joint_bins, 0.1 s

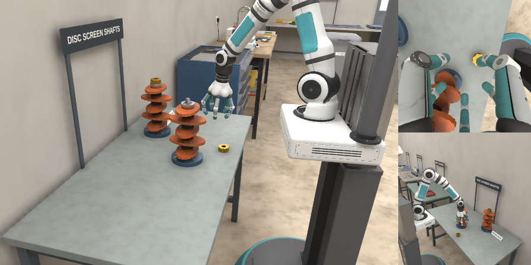R joints 33 14 127 2 32 -156, 426 -233 184, 10 -4 -99, -52 85 -9, 83, tips 0 -56 147, 46 -14 147, 27 37 147, -27 38 147, -46 -15 147. Torso joints 687. Base. Camera 332 1154 703, 11 -91 -41, -99 -13 2

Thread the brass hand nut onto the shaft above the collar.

129 139 128 128 121 127 117 128 131 128 126 129 128 126 126 128 130 126 128 131 129 128 128 128 128 128
